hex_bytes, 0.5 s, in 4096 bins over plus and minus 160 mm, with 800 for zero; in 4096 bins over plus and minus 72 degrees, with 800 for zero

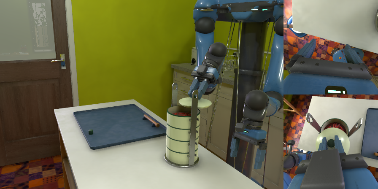R 212 261 943, -49 72 -48, -70 0 71, 27. L 382 472 807, -12 99 -11, -49 4 87, 94. Base. Camera 533, 0 27 96, 100 0 0

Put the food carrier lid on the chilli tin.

83A7D78367F67FF80BFFF800800800800800800000800800800
